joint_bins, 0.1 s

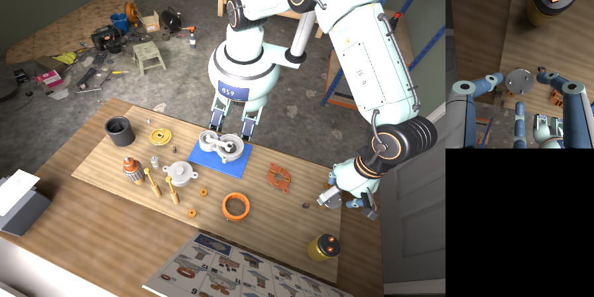R joints -43 47 66 -6 60 150, 448 430 894, 0 1 -100, -25 -97 -1, 66, tips 0 -41 147, 35 20 147, -35 21 147. Torso joints 251. Base. Camera 782 206 1438, -54 -17 -82, -36 93 4

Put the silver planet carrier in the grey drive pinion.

128 130 129 127 125 129 119 128 128 128 128 128 128 128 128 128 128 128 128 128
